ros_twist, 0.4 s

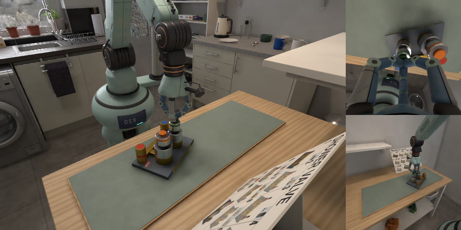R 418 47 133, -1 0 -100, -12 -99 0, 0, tips 0 -7 134, 6 4 134, -7 4 134. Base. Camera 901 -203 469, -77 39 -51, 46 89 -2

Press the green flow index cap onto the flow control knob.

twist: {linear: {x: 0.000, y: 0.000, z: -0.028}, angular: {x: 0.00, y: 0.00, z: 0.00}}
gripper: {position: 0.000}
thumb: {thumb_x: 0.000, thumb_y: 0.004, thumb_z: -0.006}
index: {index_x: -0.011, index_y: -0.006, index_z: -0.009}
middle: {middle_x: 0.009, middle_y: -0.006, middle_z: -0.006}
cmd_vel: {linear: {x: 0.000, y: 0.000}, angular: {z: 0.000}}
